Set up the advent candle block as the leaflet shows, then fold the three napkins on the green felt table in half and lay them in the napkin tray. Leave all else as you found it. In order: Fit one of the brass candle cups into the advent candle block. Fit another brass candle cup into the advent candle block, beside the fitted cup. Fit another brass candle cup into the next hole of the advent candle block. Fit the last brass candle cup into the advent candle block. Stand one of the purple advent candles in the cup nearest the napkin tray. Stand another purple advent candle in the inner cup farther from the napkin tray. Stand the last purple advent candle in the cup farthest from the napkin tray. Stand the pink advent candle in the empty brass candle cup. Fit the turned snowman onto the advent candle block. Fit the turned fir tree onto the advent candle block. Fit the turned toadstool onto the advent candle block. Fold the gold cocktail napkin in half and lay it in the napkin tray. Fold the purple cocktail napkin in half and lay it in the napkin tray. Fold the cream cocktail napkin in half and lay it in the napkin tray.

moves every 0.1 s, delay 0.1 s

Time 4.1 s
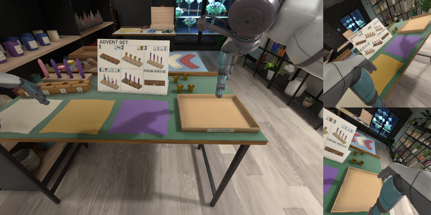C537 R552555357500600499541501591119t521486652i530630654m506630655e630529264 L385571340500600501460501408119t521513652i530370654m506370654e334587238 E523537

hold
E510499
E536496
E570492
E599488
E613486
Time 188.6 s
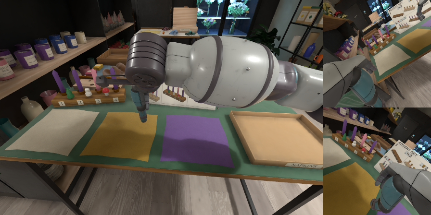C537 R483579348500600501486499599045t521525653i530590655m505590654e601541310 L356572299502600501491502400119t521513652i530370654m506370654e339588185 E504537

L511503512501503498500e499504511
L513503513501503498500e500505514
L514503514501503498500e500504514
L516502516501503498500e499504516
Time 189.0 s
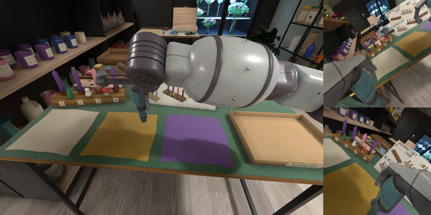C537 R483578348500600501486499599045t521525653i530590655m505590654e601541310 L361573304504600502487503401119t521513652i530370654m506370654e338589190 E504537

L517502517502503498500e499504516
L518502517502503498500e499504517
L519502517501503498500e499503518
L520502518501504497500e500504519
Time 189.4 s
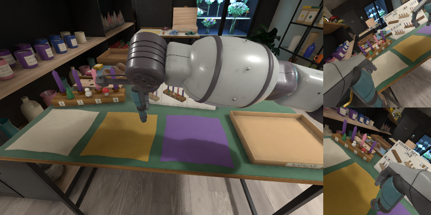C537 R483578348500600501486499599045t521525653i530590655m505590654e601541310 L367573310506600504484505401119t521513652i530370654m506370654e338590196 E504537

L521502519501504497500e500504520
L522502518501503497500e500504520
L524501518501503498500e500503521
L524501518501503498500e501503522
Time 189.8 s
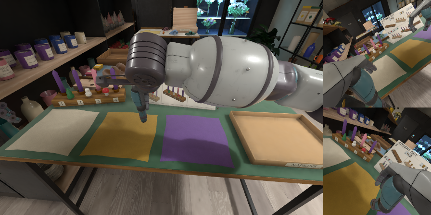C537 R483579348500600501486499599045t521525653i530590655m505590654e601541310 L377574318510599504478506403119t521513652i530370654m506370654e337591205 E504537

L525500518501503497500e501503522
L525501517501503497500e501502522
L526500517501503498500e501501523
L526500517500503498500e501500524
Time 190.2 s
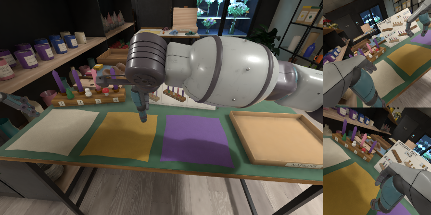C537 R483579348500600501486499599045t521525653i530590655m505590654e601541310 L388574326513599504474508404119t521513652i530370654m506370654e338591214 E504537

L527499516500503498500e501498524
L527499516500503498500e502499524
L527498515501503498500e503499524
L527498515500502498500e502497524
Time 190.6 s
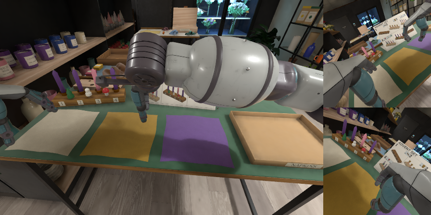C537 R483579348500600501486499599045t521525653i530590655m505590654e601541310 L399574332516599503470508405119t521513652i530370654m506370654e338590224 E504537

L527498514500502498500e502495524
L527498513500502499500e502494523
L527498512500503499500e502493523
L526498511e502492522
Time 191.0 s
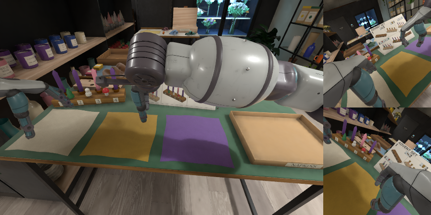C537 R483579348500600501486499599045t521525653i530590655m505590654e601541310 L410573338517599502468508406119t521513652i530370654m506370654e338588234 E504537

L525498511500502500500
L524498510500502500500
L523498510500502500500e501488520
L523499509500501500500e500487517
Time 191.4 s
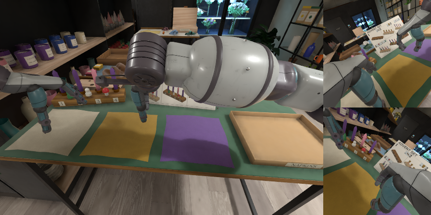C537 R483579348500600501486499599045t521525653i530590655m505590654e601541310 L420572342517599501464507407119t521513652i530370654m506370654e339583243 E504537

L521499508500501501500e500485517
L520499507499501501500e501486517
L518500507e500485515
L517500507500500501500e499484513
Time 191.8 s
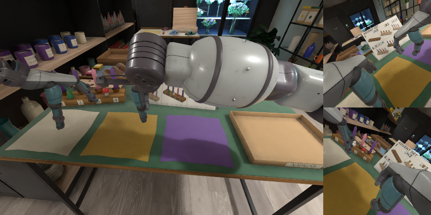C537 R483579348500600501486499599045t521525653i530590655m505590654e601541310 L429572345515599499463505407119t521513652i530370654m506370654e339578251 E504537

L515500506500500502500e499483513
L513500505500500502500e499483511
L512501504499499502500e499482511
L511501504e499483509
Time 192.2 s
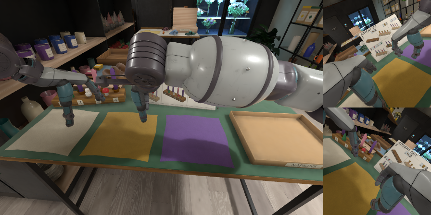C537 R483579348500600501486499599045t521525653i530590655m505590654e601541310 L435572347512599499463503407119t521513652i530370654m506370654e339571257 E504537

L509501504500499501500e499484507
L508502504500499502500e499483507
L506502504499498502500e499483507
L505502504499498502500e498482506
